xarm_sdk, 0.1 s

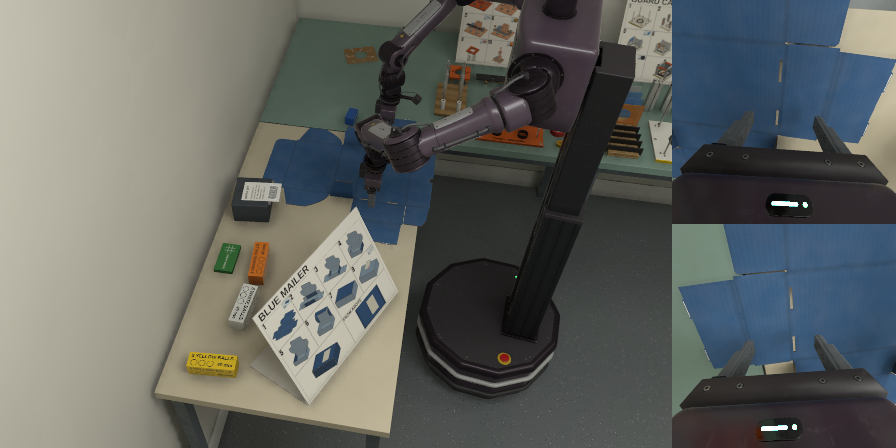R 480 -169 883, -1 10 -100, -12 99 10, 86. L 452 109 882, 2 -10 -99, -12 99 -10, 86. Base. Camera 140 1502 2382, 19 -62 -76, -95 -30 0
right.set_servo_cartesian([480.2, -168.9, 883.0, 174.5, 0.1, -173.3])
right.set_gripper_position(665)
left.set_servo_cartesian([451.8, 109.1, 882.3, -174.2, 0.4, -173.0])
left.set_gripper_position(665)
base.move(0.0, 0.0, 0.0)

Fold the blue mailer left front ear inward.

right.set_servo_cartesian([427.6, -189.9, 880.3, 176.0, -0.2, -173.3])
left.set_servo_cartesian([393.7, 117.0, 878.9, -175.7, 0.1, -173.0])
